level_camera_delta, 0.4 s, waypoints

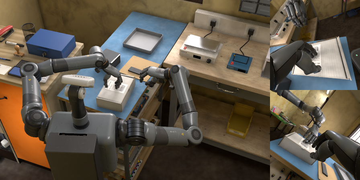R 30 1265 1376, -54 82 19, -78 -57 26, 18, tips 17 30 124, 25 64 124, 6 64 124, -14 64 121. L -158 1311 1396, -19 98 -10, -97 -20 -13, 40, tips 17 -18 123, 26 -75 124, 6 -75 125, -15 -75 121. Base. Camera 2282, -1 69 72, 100 2 0

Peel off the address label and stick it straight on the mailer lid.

R500499501500500502501t500499500i500499500m500500500r500500500 L520506492499501501503t500500500i500500500m500495502r500500500 B500500500
